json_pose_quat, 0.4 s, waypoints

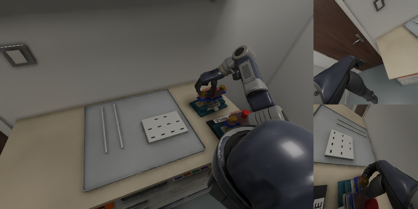R 438 -577 125, 1 0 -100, 74 67 1, 22, tips 16 28 124, 24 65 125, 6 66 125, -10 40 62, -21 39 56. L 368 450 347, 0 0 -100, -100 0 0, 96, tips 15 12 123, 21 -106 124, 4 -106 125, -13 -107 122, -28 -104 102. Base. Head -34 44. Camera 100 -47 601, 59 -41 -70, -57 -83 0
{"right": {"position": [0.438, -0.577, 0.125], "rotation": [0.002, 0.405, 0.914, 0.002], "gripper": 0.022, "thumb": [0.016, 0.028, 0.124], "index": [0.024, 0.065, 0.125], "middle": [0.006, 0.066, 0.125], "ring": [-0.010, 0.040, 0.062], "little": [-0.021, 0.039, 0.056]}, "left": {"position": [0.368, 0.450, 0.347], "rotation": [0.001, 0.707, -0.707, -0.001], "gripper": 0.096, "thumb": [0.015, 0.012, 0.123], "index": [0.021, -0.106, 0.124], "middle": [0.004, -0.106, 0.125], "ring": [-0.013, -0.107, 0.122], "little": [-0.028, -0.104, 0.102]}, "base": [0.000, 0.000, 0.000], "head": [-0.601, 0.768]}

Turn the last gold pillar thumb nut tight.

{"right": {"position": [0.438, -0.577, 0.124], "rotation": [-0.001, 0.683, 0.730, -0.002], "gripper": 0.007, "thumb": [0.016, 0.040, 0.120], "index": [0.022, 0.061, 0.124], "middle": [0.006, 0.059, 0.123], "ring": [-0.010, 0.041, 0.058], "little": [-0.021, 0.040, 0.053]}, "left": {"position": [0.367, 0.451, 0.346], "rotation": [0.001, 0.707, -0.707, 0.000]}}
